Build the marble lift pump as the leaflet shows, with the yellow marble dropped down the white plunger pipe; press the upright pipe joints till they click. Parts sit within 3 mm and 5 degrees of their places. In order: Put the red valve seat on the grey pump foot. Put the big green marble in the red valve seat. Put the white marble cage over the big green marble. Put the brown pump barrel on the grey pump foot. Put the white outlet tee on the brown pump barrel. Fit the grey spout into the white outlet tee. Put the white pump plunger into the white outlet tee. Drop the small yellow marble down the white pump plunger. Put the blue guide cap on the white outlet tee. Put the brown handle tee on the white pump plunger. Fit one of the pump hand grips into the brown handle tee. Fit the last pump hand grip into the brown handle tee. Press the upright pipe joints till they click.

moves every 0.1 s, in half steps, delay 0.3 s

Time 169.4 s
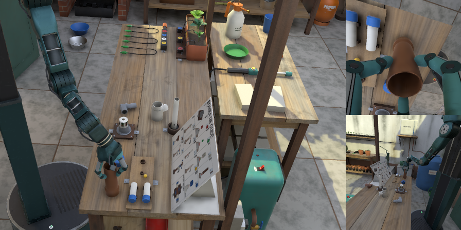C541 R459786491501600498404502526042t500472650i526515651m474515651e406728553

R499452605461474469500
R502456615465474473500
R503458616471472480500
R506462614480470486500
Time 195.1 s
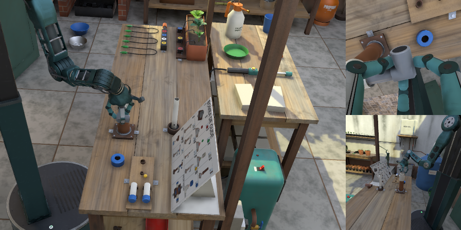C541 R463768550501600501428502430035t500475651i522513651m478513651e401728577

R499502513i476482485m524482485
R499502508503500499500i476482485m524482485
R500500506t500517493i481486490m519486490
R501500503502500501500t500506498i493495497m507495497
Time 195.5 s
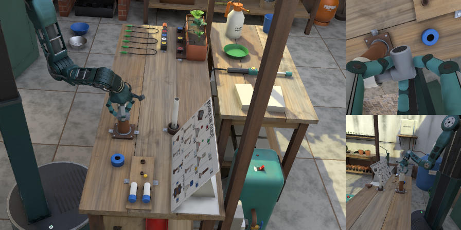C541 R464768554501600503428503430035t500475651i522513651m478513651e400729578

Rt500499500i501500500m499500500
R500500500t500499500
Rt500498500i501501500m499501500
Rt500498500i501501500m499501500
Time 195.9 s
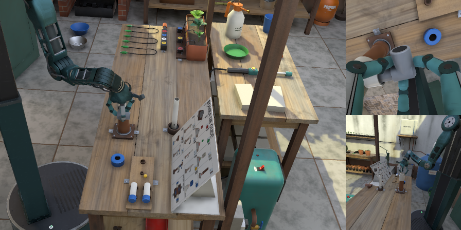C541 R464768555501600504429504430036t500474652i523513652m477513651e399729579

Rt500495500i504502500m496502500
Rt500494500i504502500m496503500
hold
Ri502501501m498501501
Rm499501501
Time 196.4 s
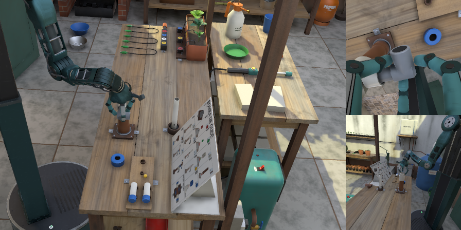C541 R464768555501600504428504430045t500469652i526515652m474515652e399729579

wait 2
R498480499499498497500
R496460499499496493500t500499501i501501500m499501500
R491454496495492481500
R483462495489488468500
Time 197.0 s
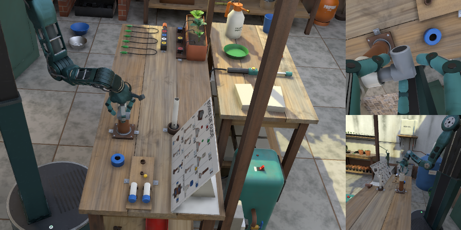C541 R463768555501600504429504430052t500466652i529517653m470517653e399729579

R470480499483484450500
R461494506480484438500
R454512514486492432500
R457524517499504433500
